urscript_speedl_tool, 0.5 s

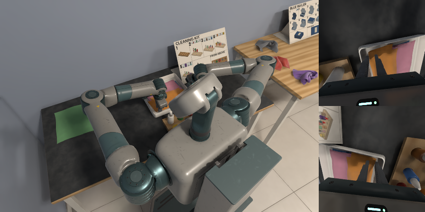R 154 975 941, -19 96 19, 41 25 -87, 22. L -37 975 849, -3 96 27, -41 -25 87, 22. Base. Camera 1810, -3 75 66, 100 4 0

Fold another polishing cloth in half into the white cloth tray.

speedl(in_tool([-0.004, -0.019, -0.063, -0.07, 0.00, 0.00]), a=5) # right
rq_move(210) # right
speedl(in_tool([-0.003, 0.018, -0.062, 0.08, 0.00, -0.01]), a=5) # left
rq_move(210) # left
set_base([0.000, 0.000, 0.000])
